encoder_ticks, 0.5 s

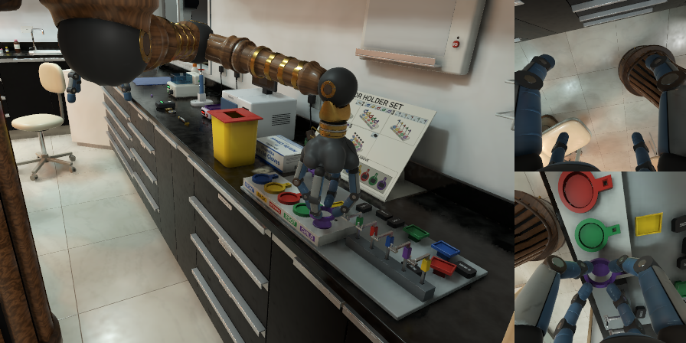R joints -24 88 102 128 99 82 168, 445 -501 89, 0 0 -100, -5 -100 0, 42, tips 0 -30 178, 33 0 178, -1 32 178, -32 -1 178. L joints 67 106 -85 131 -75 83 -26, 508 267 263, 0 0 -100, 0 -100 0, 195, tips 0 110 179, 110 0 179, 0 -110 179, -110 0 179. Torso joints 363. Base. Camera -336 -696 506, 83 40 -39, 45 -89 4
1776,3049,3205,3503,3176,2982,3958,42,0,-30,178,33,0,178,-1,32,178,-32,-1,178,2806,3250,1081,3541,1194,2998,1757,195,0,110,179,110,0,179,0,-110,179,-110,0,179,363,0,0,2048

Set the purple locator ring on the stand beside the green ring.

1780,3021,3230,3494,3217,2979,3930,27,0,-21,174,16,0,170,0,17,171,-16,0,171,2806,3249,1079,3541,1191,2996,1758,195,0,110,179,110,0,179,0,-110,179,-110,0,179,365,0,0,2048
